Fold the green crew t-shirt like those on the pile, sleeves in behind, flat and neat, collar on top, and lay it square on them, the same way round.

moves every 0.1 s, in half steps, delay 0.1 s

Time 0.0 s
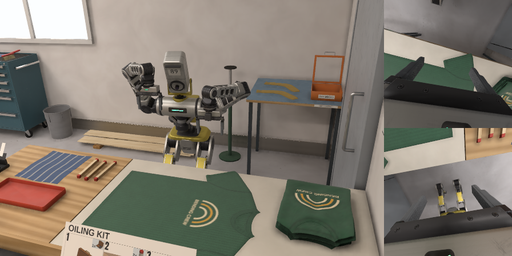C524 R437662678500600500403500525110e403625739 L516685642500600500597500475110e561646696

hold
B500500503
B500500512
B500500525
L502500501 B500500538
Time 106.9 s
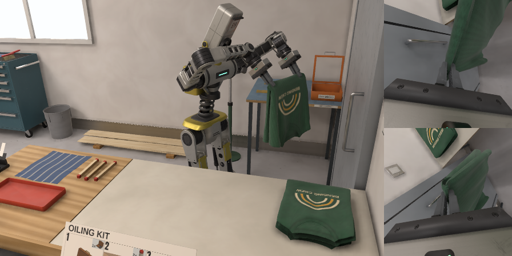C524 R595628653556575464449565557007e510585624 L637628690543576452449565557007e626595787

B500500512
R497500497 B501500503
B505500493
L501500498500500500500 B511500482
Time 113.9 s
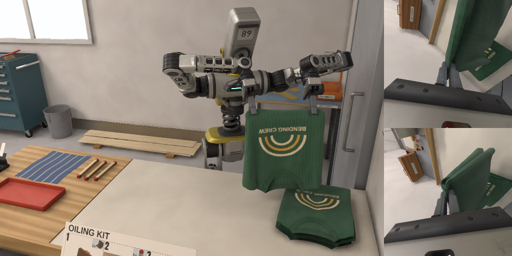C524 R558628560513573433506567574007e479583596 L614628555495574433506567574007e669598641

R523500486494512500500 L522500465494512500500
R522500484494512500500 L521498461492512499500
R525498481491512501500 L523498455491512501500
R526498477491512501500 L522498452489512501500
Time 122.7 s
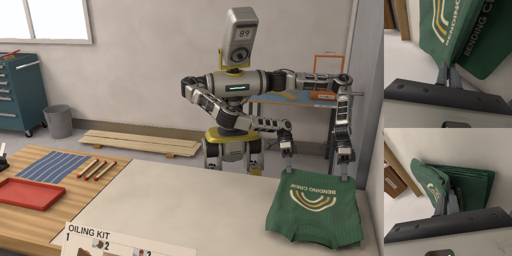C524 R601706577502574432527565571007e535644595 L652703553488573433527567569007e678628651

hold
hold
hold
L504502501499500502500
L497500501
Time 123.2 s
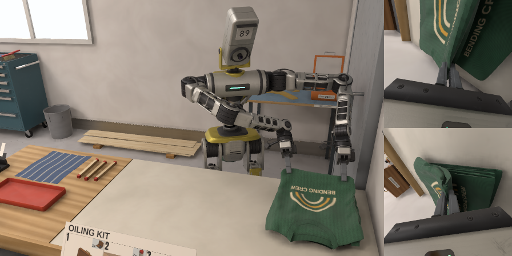C524 R600704574502572430528567569007e536639594 L651703553487573433527568569007e677628650

L496500501
L496502501
hold
hold
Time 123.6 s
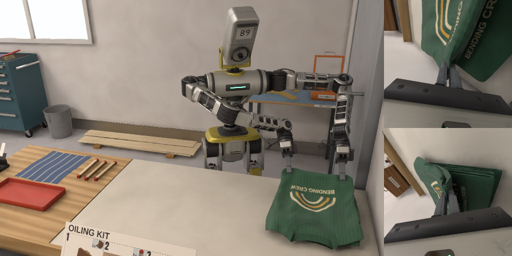C524 R601704574501572430527567569007e536639594 L649701553487573432527568568007e677628650

L507504498
hold
hold
hold
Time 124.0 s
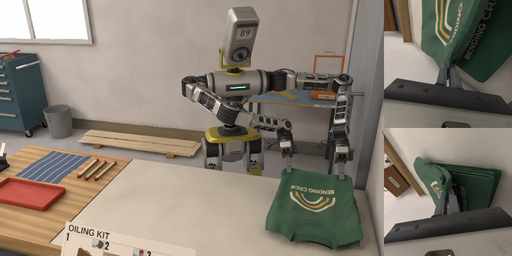C524 R601704574501572430527567569007e536639594 L649701553487573433527568568007e677628650

hold
R503502497
R502498494 L506502496
R501496492499500502500 L504500493499500502500
R499492489 L504496487
R497488484499500504500 L503492484497500501500
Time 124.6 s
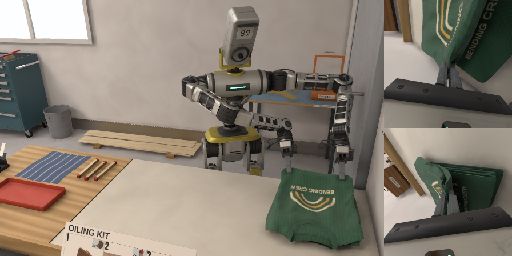C524 R600703573501571430527567569007e535638593 L649701552486573433526568568007e677628650

R493486481497500503500 L502490482
R492484480 L499488483499502504500
R492482480497500501500 L500486481499502504500
R493482481497500503500 L499486483497500501500
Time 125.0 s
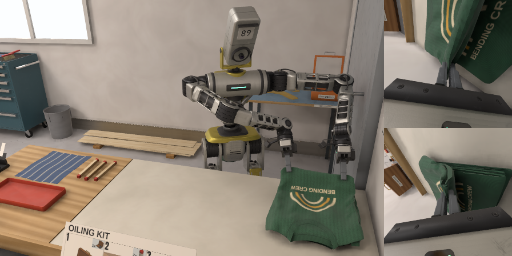C524 R599700570500570429526569568007e533636592 L649698549485571432526570567007e677627648

R491482482 L497486484497500501500
R489482482497502501500 L499486485497500501500
R489484482497500501500 L499486483497500501500
R492486485497500503500 L499488485497500501500
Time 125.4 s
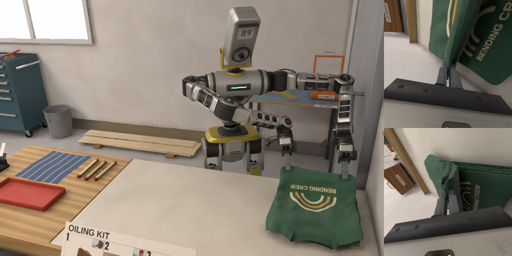C524 R597696565498569427525570566007e531633590 L649696545484570431525571566007e676626646

R494488487 L497490489
R496492492 L499494491499500502500
R497496497
R496498499 L501500498
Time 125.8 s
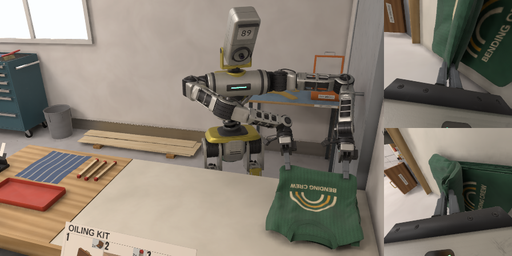C524 R596693563498568427524572565007e530632589 L648693543483569430524572565007e676626645

L500500500
hold
hold
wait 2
Le496490494
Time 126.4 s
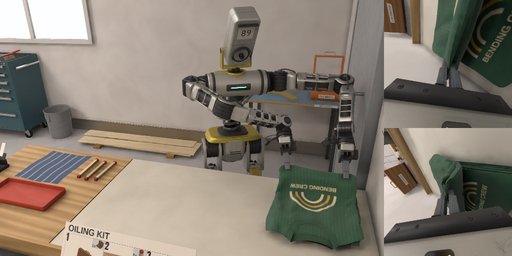C524 R595693563498568426524572565007e530631589 L648693543483569430524572565007e676626645

Le495478488
Le494472486
Le494470487
R502500501 L502500501e492470485
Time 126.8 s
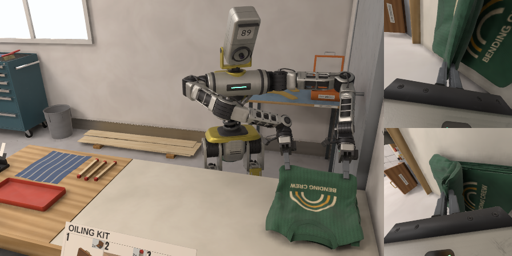C524 R595693563498568427524572565007e530631589 L648693543483569430524572565007e675622643

Le492468487
Le490470484
Le492478487
hold
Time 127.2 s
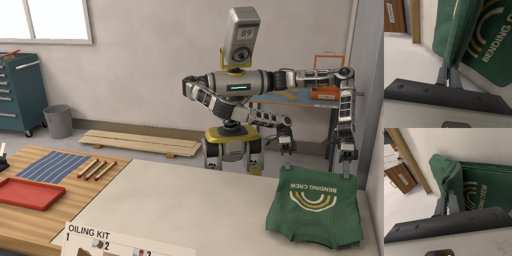C524 R595693563498568427524572565007e530632589 L648693543483569430524572565007e673616640

hold
R498500499 L500500500
hold
hold
hold
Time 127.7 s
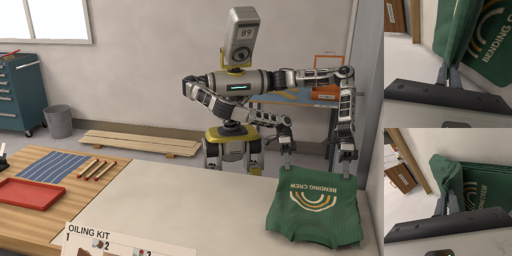C524 R595693563498568427524572565007e530631589 L648693543483569430524572565007e673614639

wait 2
R501500498 L501500496 B499500501
R500500494 L501500492 B497500501
R501500490 L501500490 B494500500
R500500485 L502500486 B492500499
R502500482 L504498480 B490500500
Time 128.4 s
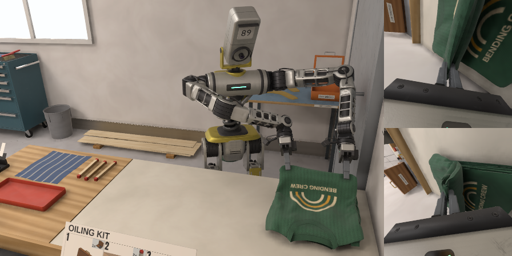C524 R596693562498568427524572565007e530631590 L648694543483569430524572565007e672614639

R501500477 L504498476 B489500500
R502500475 L504502476 B487500500
R502498473 L503500472 B486500500
R503500472 L505498470 B485500500
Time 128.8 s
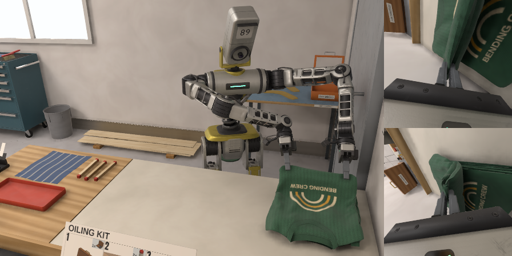C524 R595693562497568427524572565007e529632595 L648694543483569430524572565007e669613638

R503500470 L506500468 B485500500
R503500470 L504500468 B484500500
R503498470 L503500470 B484500500
R503498472 L505498470 B485500500
